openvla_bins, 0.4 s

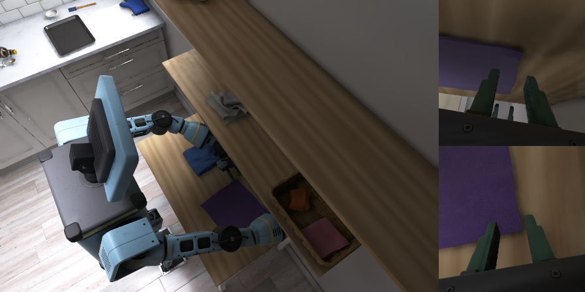R 236 320 1411, -31 1 95, 77 -59 26, 32. L 86 160 1506, 41 82 40, 82 -52 22, 32. Base. Camera 2236, -1 -50 -87

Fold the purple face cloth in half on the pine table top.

128 128 140 109 136 125 74 134 136 135 142 110 128 74 128 128 128
